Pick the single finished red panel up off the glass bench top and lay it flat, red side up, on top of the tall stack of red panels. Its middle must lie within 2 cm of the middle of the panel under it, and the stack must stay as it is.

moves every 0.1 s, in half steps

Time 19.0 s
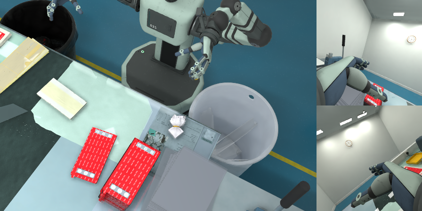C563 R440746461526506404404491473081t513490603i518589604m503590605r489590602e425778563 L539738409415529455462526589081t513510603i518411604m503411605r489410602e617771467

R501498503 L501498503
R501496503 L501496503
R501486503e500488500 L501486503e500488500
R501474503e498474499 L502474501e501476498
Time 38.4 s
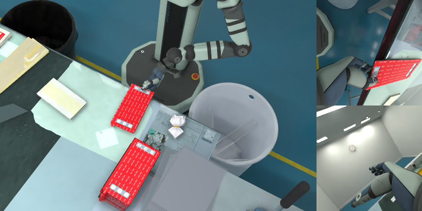C563 R439679461526506404404491473081t513490603i518589604m503590605r489590602e425710562 L509848445422500437500400500009t513472604i520450606m505450606r492466556e613813484

Lt500496500i500506500m500506500
Lt500496500i500506500m500506500
Lt500496500
L502482501495500502500t500495498i499504498m500503498
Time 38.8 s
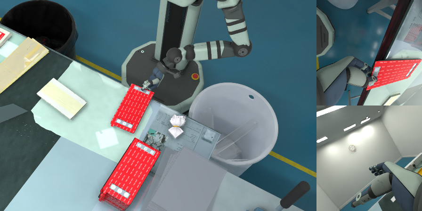C563 R439679461526506404404491473081t513490603i518589604m503590605r489590602e425710562 L509848445422500437500400500002t513470605i520456606m505456606r492466556e613813484

L503462499489500504500t503478490i497511494m499510493r500500498
L508442497483500507500t505464478i495518490m498517488
L515426496480500508500t506461474i495520488m498518487r500500497
L521414493482502509500t506463475m498517489e526484497
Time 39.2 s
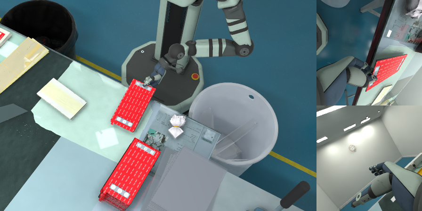C563 R439679461526506404404491473081t513490603i518589604m503590605r489590602e425710562 L511836444422490438504401511000t514468604i520456605m505457604r492466554e615811483

L527406487485504508500t505461473i494521488m498518488r500500498
L534406477491504504500r500500498
L536408469496506503500t505462474r500500498
L536414460498508504500e556384419
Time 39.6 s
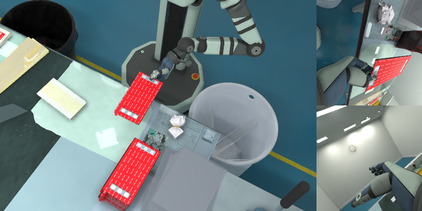C563 R440679461526506404404491473081t513490603i518589604m503590605r489590602e425710562 L517815440421483442508402517000t514467604i520456605m505457605r492466551e625800475

L535420448499508502500r500500498e550368427
L531432433500506500500e536378446
L526442421e521402462
L517458412502502501500r500499498
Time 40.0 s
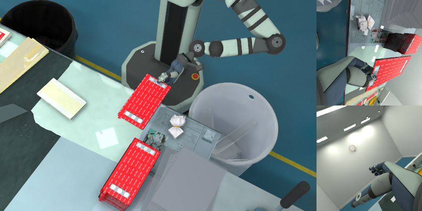C563 R440679460526506404404491473081t513490603i518589604m503590605r489590602e425710563 L523800425418482445510402517000t514467604i520456605m505457604r492466549e633774462

L505470409
L496484418499502502500
L491492433499504502500e479496479
L495496460r500499499
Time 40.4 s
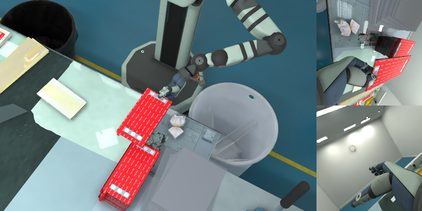C563 R440679460526507404404491473081t513490603i518589604m503590605r489590602e425710563 L523796407417482446511402516000t514467604i520456605m505457604r492465548e630770458

hold
hold
hold
L499498502
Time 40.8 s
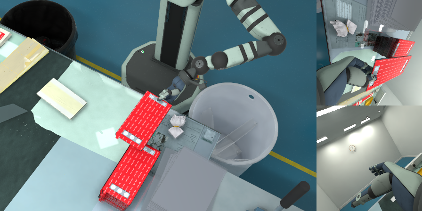C563 R440679461526506404404491473081t513490603i518589604m503590605r489590602e425710563 L523796405417482447511402516000t514467604i520456605m505457604r492464547e629770457

hold
L499498493
L497498474501500498500
L494498454502500496500
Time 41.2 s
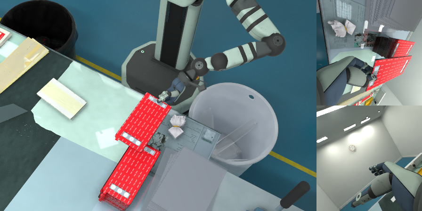C563 R440679460526506404404491473081t513490603i518589604m503590605r489590602e425710563 L522796404417482447511402515000t514467604i520456605m505457604r492464547e628770456

L493498443503498495500m498517489
L492500436504498493500
L490502430504500493500
L492506431504500493500e453510472
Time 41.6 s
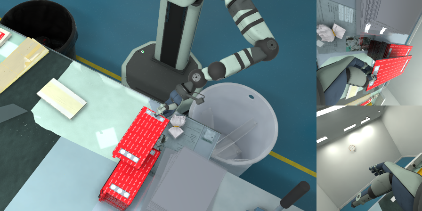C563 R440679460526506404404491473081t513490603i518589604m503590605r489590602e425710563 L520797388417489446506401512000t514467604i520456605m505457605r492464547e620771450

L494510437503498495500
L495516444502498496500
L495520453
L495526464
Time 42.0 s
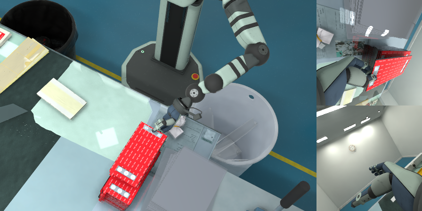C563 R440679460526506404404491473081t513490603i518589604m503590605r489590602e425710563 L518801375417492445502401510000t514467604i520456605m505457605r492464547e612773446

L497528479500500500500
L499526488
L502522496
L502514501
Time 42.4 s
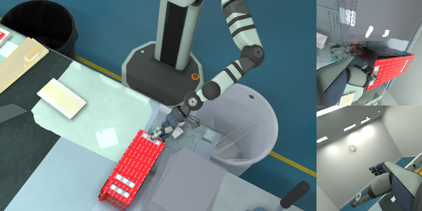C563 R440679460526506404404491473081t513490603i518589604m503590605r489590602e425710563 L518807371417493445502401510000t514467604i520456605m505457605r492464547e609775445

L501506503
hold
hold
Lt504462474
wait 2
L500496504
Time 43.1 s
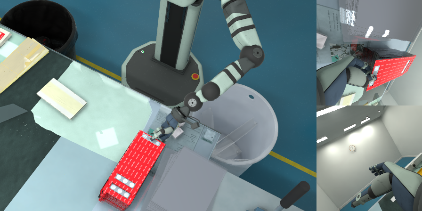C563 R440679460526506404404491473081t513490603i518589604m503590605r489590602e425710563 L518808371417493445502401510000t513467604i520456605m505457605r492464547e609775446

hold
hold
Lt503467479i495519490m498514491
Lt500484494i498508497m499506497
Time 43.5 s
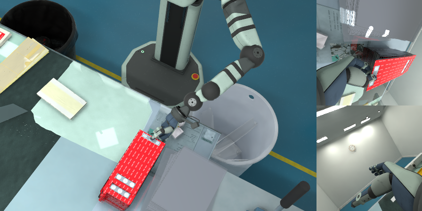C563 R440679460526506404404491473081t513490603i518589604m503590605r489590602e425710563 L518808371417493445502401510000t513467604i520456605m506457605r492464547e609775446

Lt500501500i501500500m499500500
Li501500500m500499500
Li500499500
Lt500500499m501499499
Lt500501499i499498499m500498499
